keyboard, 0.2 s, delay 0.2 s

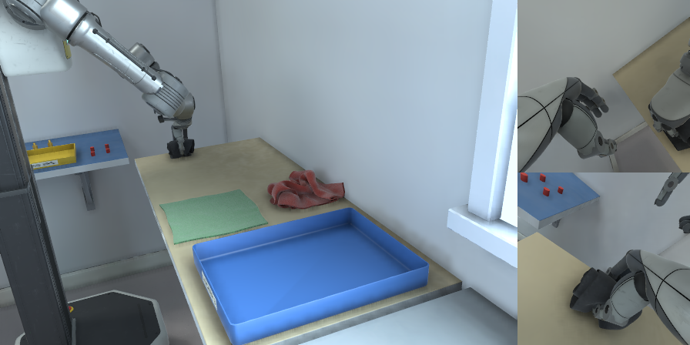R -341 549 1677, 0 100 0, -33 0 94, 16, tips 15 29 134, 25 60 136, 7 64 135, -12 59 132. L -366 393 1795, 0 100 0, -94 0 -35, 50, tips 13 -17 134, 25 -84 135, 6 -84 136, -11 -84 131. Base. Camera 571, -2 37 93, 100 6 0

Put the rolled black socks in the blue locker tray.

R> r9 x16 middle -1 -1 0 ring 0 -2 0 L> x1
